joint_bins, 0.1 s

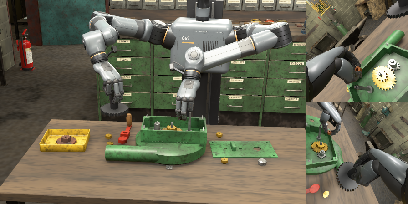R joints 89 76 -80 87 118 -56 -24, 664 -265 236, 0 0 -100, 66 75 0, 19, tips 18 31 123, 25 66 125, 6 65 125, -14 43 57. L joints 97 48 -94 108 60 -64 88, 610 -14 167, 1 0 -100, -100 9 -1, 12, tips 17 -32 123, 25 -61 124, 6 -60 124, -13 -42 57. Torso joints 580. Base. Camera 1935 142 763, -91 -18 -38, -20 98 0

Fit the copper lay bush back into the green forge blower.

128 128 128 128 128 128 128 10 127 128 129 128 128 128 128 128 128 128 128 128 127 122 129 130 126 125 134 0 128 128 128 128 128 128 128 128 128 128 128 128 128 128 128 128
